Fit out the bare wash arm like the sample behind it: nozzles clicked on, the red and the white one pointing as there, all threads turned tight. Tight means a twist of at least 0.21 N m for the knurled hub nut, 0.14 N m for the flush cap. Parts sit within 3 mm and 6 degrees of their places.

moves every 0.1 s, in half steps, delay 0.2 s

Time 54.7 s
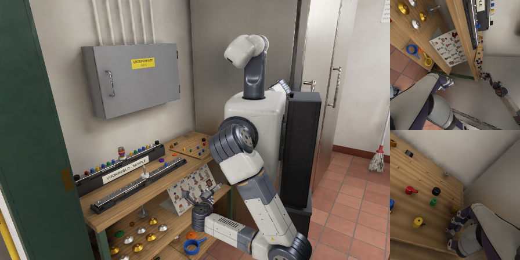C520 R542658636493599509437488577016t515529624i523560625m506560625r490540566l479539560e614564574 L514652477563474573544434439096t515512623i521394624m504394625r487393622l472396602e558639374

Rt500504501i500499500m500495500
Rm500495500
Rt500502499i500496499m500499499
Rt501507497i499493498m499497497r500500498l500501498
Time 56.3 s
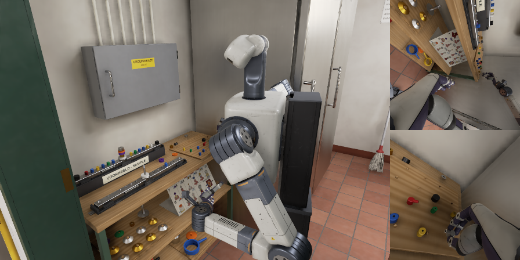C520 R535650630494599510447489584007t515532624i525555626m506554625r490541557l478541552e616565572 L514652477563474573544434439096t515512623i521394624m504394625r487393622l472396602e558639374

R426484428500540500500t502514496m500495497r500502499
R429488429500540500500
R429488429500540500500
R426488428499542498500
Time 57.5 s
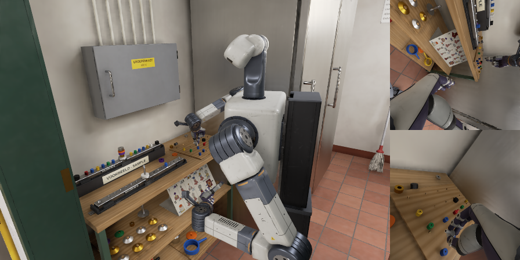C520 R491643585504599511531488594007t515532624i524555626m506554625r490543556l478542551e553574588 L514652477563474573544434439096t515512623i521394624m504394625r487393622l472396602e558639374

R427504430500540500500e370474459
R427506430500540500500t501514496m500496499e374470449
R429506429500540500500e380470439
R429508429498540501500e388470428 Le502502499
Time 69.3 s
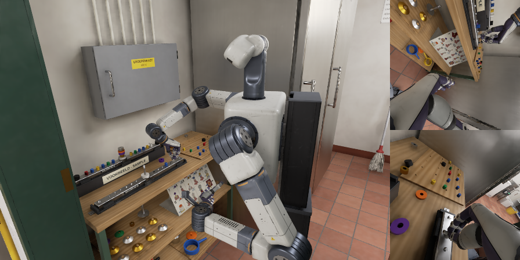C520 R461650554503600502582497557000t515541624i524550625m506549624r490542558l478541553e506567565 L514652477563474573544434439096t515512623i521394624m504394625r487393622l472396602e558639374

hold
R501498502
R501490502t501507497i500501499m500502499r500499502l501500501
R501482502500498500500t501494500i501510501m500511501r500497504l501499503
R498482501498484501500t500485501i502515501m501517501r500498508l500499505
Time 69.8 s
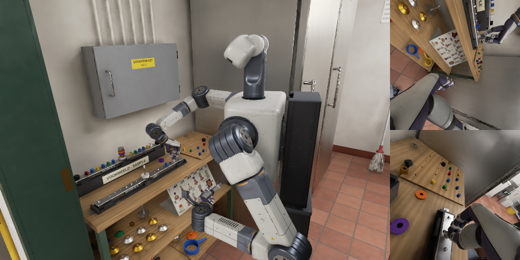C520 R461650554503600502582496557000t515542624i523550625m506549624r490543556l478541551e506567565 L514652477563474573544434439096t515512623i521394624m504394625r487393622l472396602e558639374

R496486500497470504500t500484501i501513501m500515501r500499507l500499504
R495498498497462504500i500508500
R497508499497464504500r500500502l500500502
R497508499498478501500
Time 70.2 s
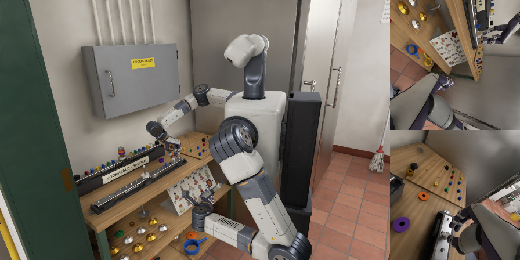C520 R461647554502600501574498568022t515529624i524565626m507566625r490540564l478540556e508564567 L514652477563474573544434439096t515512623i521394624m504394625r487393622l472396602e558639374

R498504501498492501500r500500501l500500502
hold
R500500500l501500501
hold
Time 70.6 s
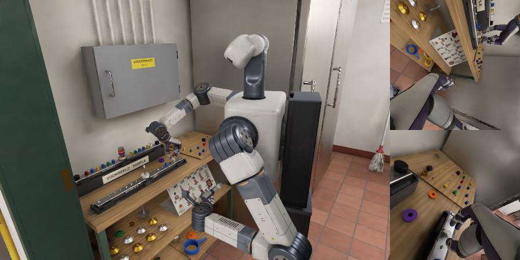C520 R460648554500600500564500577026t515527624i524567625m506568625r490540566l478540558e508563567 L514652477563474573544434439096t515512623i521394624m504394625r487393622l472396602e558639374

Rt500499501i500502501m500499500
Rt500491502i499511502m499492496
Rt499478502i496525502m499479477l500499500
Rt500468499i496532498m499478461l500499501
Rt500471497i494526496m502487459
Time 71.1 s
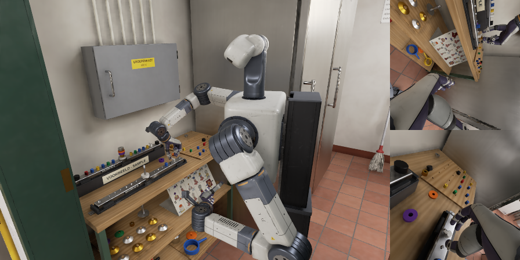C520 R460648554500600500564500577036t515517626i523580628m504557617r490540566l479540559e508563567 L514652477563474573544434439096t515512623i521394624m504394625r487393622l472396602e558639374

Ri494514496m501497474
Ri496505498m500500488
hold
hold
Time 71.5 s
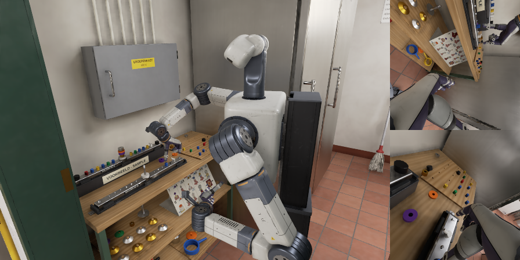C520 R460648554500600500564500577071t515489623i515606624m506544576r490540566l479539560e508563567 L514652477563474573544434439096t515512623i521394624m504394625r487393622l472396602e558639374

hold
Rt500504501i500496501
Rt500516501i500482502
hold
Rt500512500i500486500
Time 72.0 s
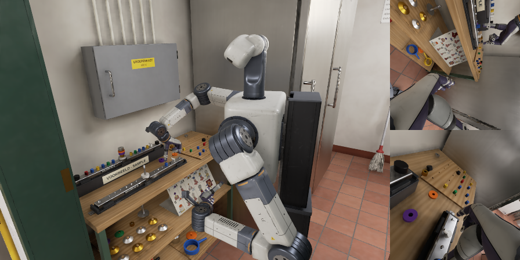C520 R460648554500600500564500577062t515494624i515599625m506544574r490540566l479539560e508563567 L514652477563474573544434439096t515512623i521394624m504394625r487393622l472396602e558639374

Rt500512500i500489500
Rt500514500i500488500
Rt500513500i500488500
Rt500510500i500488500
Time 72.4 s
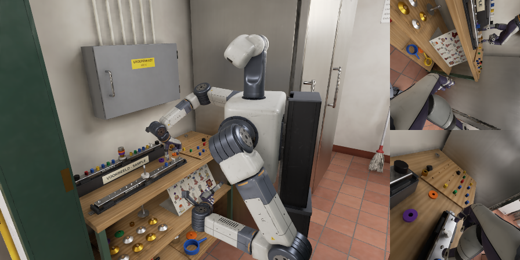C520 R460648554500600500564500577035t515512624i515580626m506544574r490540566l479539560e508563567 L514652477563474573544434439096t515512623i521394624m504394625r487393622l472396602e558639374

Rt500509500i500495500
Rt500508500i500495500
Rt500500499i500496499
Rt500499500i499499500
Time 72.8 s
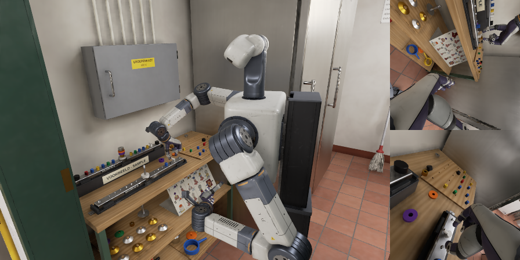C520 R460648554500600500564500577018t515524625i515570626m506543574r490540566l479539560e508563567 L514652477563474573544434439096t515512623i521394624m504394625r487393622l472396602e558639374

Rt500502500i500498500
Rt501509499i501494499m500500498r500500498l500500498
Rt500501500i500499500m500500499r500500499l501500500
Rt500502500i500498500
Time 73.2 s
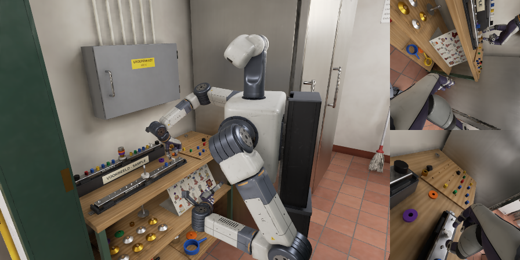C520 R460648554500600500564500577013t515527624i516567625m506543574r490540566l478539559e508563567 L514652477563474573544434439096t515512623i521394624m504394625r487393622l472396602e558639374

Rt499498501i499502501m500500501r500500501l500500501
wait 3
R500512500
R500522500
R500528500
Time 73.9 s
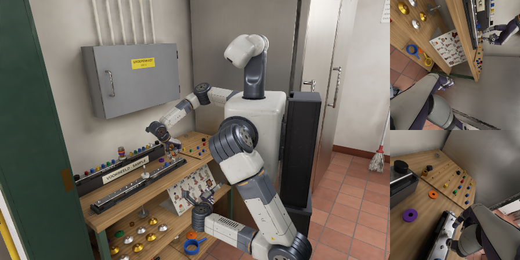C520 R460648554500600500564500577013t515527625i515567626m506543574r490540566l478539560e508564567 L514652477563474573544434439096t515512623i521394624m504394625r487393622l472396602e558639374

R500524500
R500516500
hold
hold
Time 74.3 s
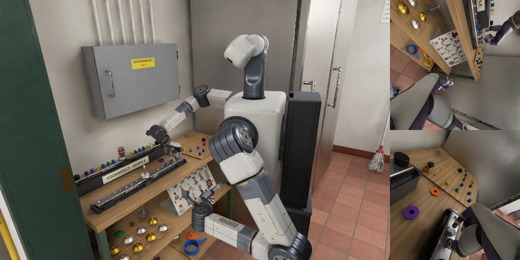C520 R460653554500600500564500577013t515527625i515567626m506543574r490540566l478539560e508567567 L514652477563474573544434439096t515512623i521394624m504394625r487393622l472396602e558639374

Rt500506500i500493500
hold
Rt500506500i500493500
Rt500506499i500497499
Rt500505500
